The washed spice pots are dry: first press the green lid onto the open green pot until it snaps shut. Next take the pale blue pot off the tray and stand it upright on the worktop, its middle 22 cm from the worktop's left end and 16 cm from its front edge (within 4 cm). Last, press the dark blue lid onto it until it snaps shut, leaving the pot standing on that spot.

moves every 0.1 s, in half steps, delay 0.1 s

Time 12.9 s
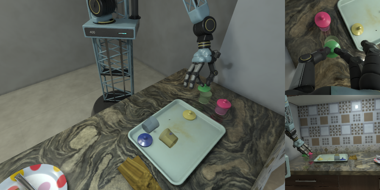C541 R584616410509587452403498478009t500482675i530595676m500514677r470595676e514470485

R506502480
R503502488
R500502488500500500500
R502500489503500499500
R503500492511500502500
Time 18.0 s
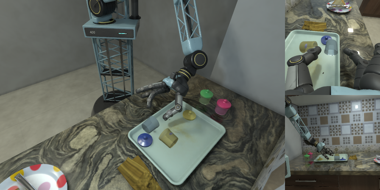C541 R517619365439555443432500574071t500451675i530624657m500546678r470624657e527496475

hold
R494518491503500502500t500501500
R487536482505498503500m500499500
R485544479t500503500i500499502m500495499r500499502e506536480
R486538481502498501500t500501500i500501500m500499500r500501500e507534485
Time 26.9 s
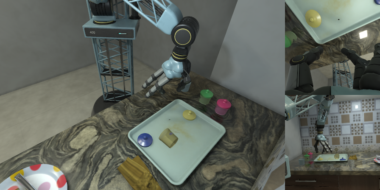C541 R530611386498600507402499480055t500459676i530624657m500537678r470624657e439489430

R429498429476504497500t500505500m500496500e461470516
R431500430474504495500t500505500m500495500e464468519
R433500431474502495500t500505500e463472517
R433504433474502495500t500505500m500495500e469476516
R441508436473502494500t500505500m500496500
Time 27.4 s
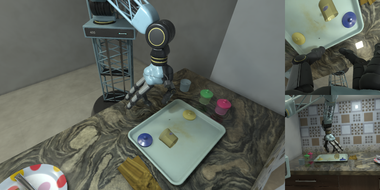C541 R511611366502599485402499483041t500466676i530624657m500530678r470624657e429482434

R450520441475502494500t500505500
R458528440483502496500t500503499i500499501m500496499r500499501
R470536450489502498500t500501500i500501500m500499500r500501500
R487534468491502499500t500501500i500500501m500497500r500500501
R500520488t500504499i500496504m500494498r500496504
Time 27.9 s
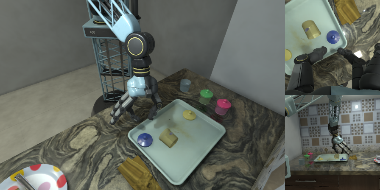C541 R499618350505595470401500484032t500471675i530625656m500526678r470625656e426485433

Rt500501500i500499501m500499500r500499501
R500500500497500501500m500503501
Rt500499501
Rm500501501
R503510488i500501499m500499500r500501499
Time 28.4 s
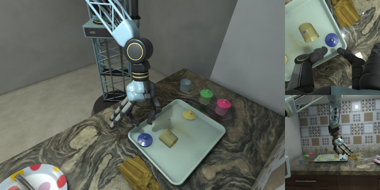C541 R499619349505594467401499484031t500472676i530624658m500526678r470624658e427484433

R505522470t500503499i500499500m500494498r500499500
R508532462501502498500t500502500i500501499m500498500r500501499
R507538467t500505500m500497500
R505536477m500498501
R502534489t500501500m500499500
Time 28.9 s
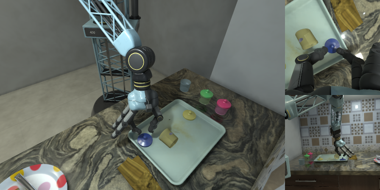C541 R501627342505595468401500485025t500474676i530622659m500522678r470622659e429495427

R500526496t500504499i500501499m500493498r500501499
R498514499t500501500i500502498m500498500r500502498
R500504500t500504500m500496500
Rt500504501m500497501
R500502500t500504500m500496500
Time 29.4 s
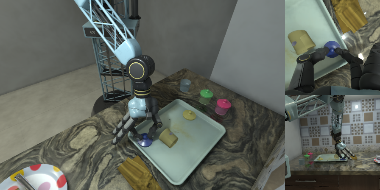C541 R501632341505594467401500485016t500478676i530622659m500518678r470622659e430497426

Rt500505500m500496500
Rt500501500m500499500
Rt500505498i500501499m500493497r500501499
Rt500509496i500497502m500487494r500497502
Rt500511495i500493506m500483492r500493506
Ri500492506m500484493r500492506
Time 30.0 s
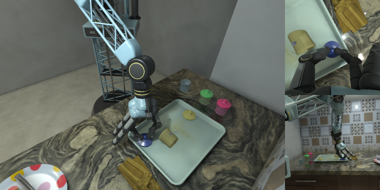C541 R501632341505594467401500485010t500482675i530618663m500514677r470618663e430497426

R502500501t500510496i500494504r500494504
Ri500495503r500495503
Ri500493505m500484493r500493505
R499502502i500492505r500492505
hold
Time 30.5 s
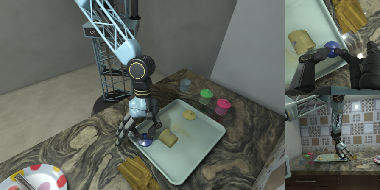C541 R501632341505594467401500485009t500482675i530608670m500514677r470608670e430497426

R500496500t500511496i500499501m500482493r500499501
R500476500500498500500i500498501m500481492r500498501
R503452507t500512496i500499500r500499500
R512430522498498499500i500501499r500501499e497448527
R522424540498496499500t500512495i500499500r500499500e502436534
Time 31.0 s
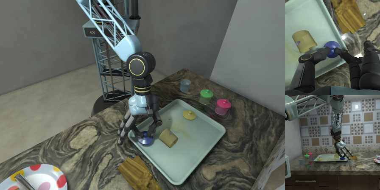C541 R502625342505594467401500484009t500482675i530602673m500514677r470602673e429491429

R535436560498494499500i500497502r500497502
R544458576497494501500
R550478585497492501500
R553490588498492499500
R551498587498494499500i500501499r500501499
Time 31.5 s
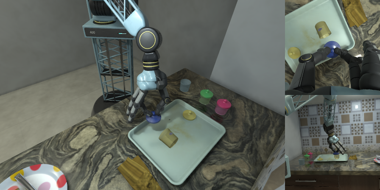C541 R513613361508593465402500478009t500482675i530600675m500514677r470600675e435475439

R551498587498494499500
R553498588498494499500
R551498590498494499500i500498501r500498501
R550500589498494499500
R553500588497494501500
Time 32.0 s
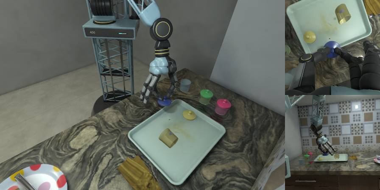C541 R527612385511592463404501473009t500482675i530600674m500514677r470600674e447466447

R553498588497494501500
R551498590498494499500
R551498587498494499500
R551498587498492499500
R553500588498492499500
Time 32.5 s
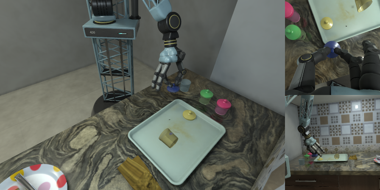C541 R542612409514591461405500467009t500482675i530599675m500514677r470599675e460461454

R551498587498494499500
R549500584496492500500
R546504577496490500500
R540508564
R532512547500496500500
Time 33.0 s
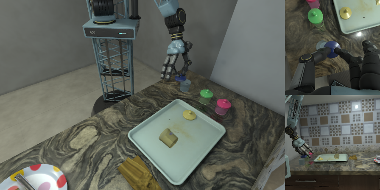C541 R556612432518589459408500460009t500482675i530599675m500514677r470599675e472461460

R522518528
R516518512498498499500
R508512503
hold
hold
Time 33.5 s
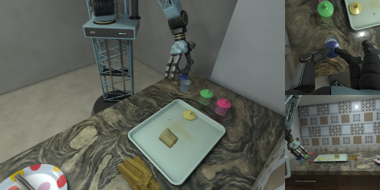C541 R560616437519589458409500459009t500482675i530599675m500514677r470599675e476464459

hold
R504502491
R506506480
R508508477499500497500
R508508477
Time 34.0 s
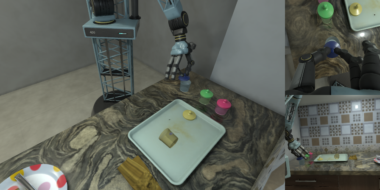C541 R561617434519589458409500459009t500482675i530599675m500514677r470599675e477465457

R506506483
R504502486
R504500491
R503500492503500502500
R503502492508500505500
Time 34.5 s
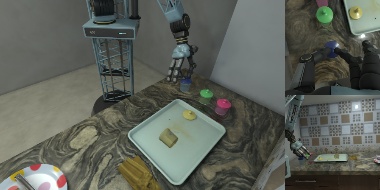C541 R563618430519589458409501459009t500482675i530599675m500514677r470599675e477467455

R504502491515500507500
R504504491515500507500
R503506492513498506500
R501508498508498503500
R500510500
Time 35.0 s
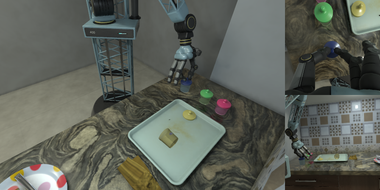C541 R564619428514594469409500458009t500482675i530599675m500514677r470599675e475471451

R499514502
R499518502
hold
hold
hold
hold
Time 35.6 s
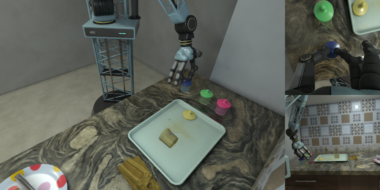C541 R564620428514594469409500458009t500481675i530599675m500513676r470599675e475471451

Ri500499500m500483493r500499500
R497508501t500506498m500492497
R497500501t500499500i500501500m500499500r500501500
R497498501i500501500m500501500r500501500
Rt500499500
R500498500t500499500m500500499
Rt500498500m500501500
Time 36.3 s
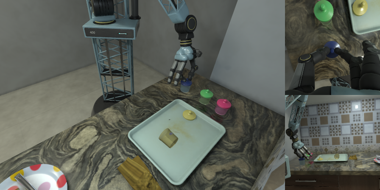C541 R564620428514594469409500458013t500480675i530599675m500516677r470599675e475471451

R500500500t500495500i500503498m500506500r500503498
Rt500494500i500513492m500507501r500513492
Rt500496500i500515491r500515491
Ri500515490m500503501r500516490
R500490500t500497500i500512491m500504500r500512491
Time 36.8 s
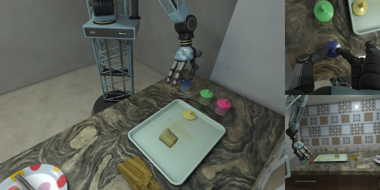C541 R564620428514594469409500458025t500474676i530612667m500522678r470612667e475471451

R500472500t500494500i500508493m500507500r500509492
R497450505t500497500i500507494m500504500r500505496
R494430510t500495500i500505496m500506500r500505496
R491422521t500493500m500507500
R485422531t500490500m500510500r500504496
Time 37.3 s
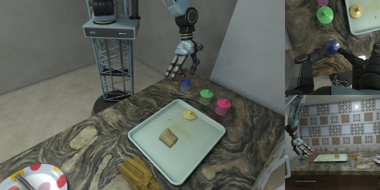C541 R563608430515594469409500458037t500469676i530624657m500529678r470622660e468462456

R482428536t500489500m500510500
R483438534i500501499
R488452530i500502498
R491468521t500498500
R495482511
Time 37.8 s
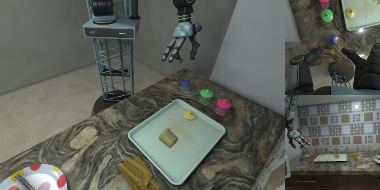C541 R559591439515594469409500458059t500458676i530623659m500540678r470624657e460451466

hold
hold
hold
hold
hold
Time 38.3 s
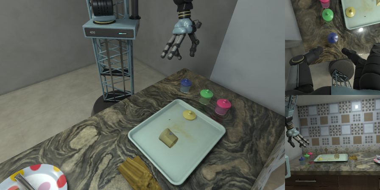C541 R559590440515594469409500458059t500458676i530623659m500540678r470625657e460451467

hold
hold
hold
hold
hold
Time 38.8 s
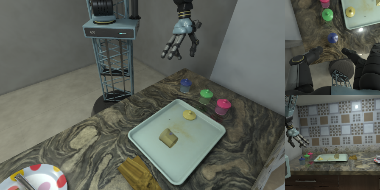C541 R559590440515594469409500458059t500458676i530623659m500540678r470625657e460451467

hold
hold
hold
hold
hold
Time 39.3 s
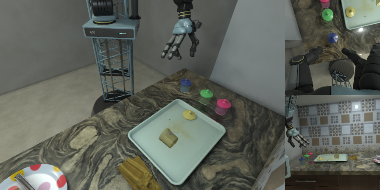C541 R559590440515594469409500458059t500458676i530623659m500540678r470625657e460451467

done
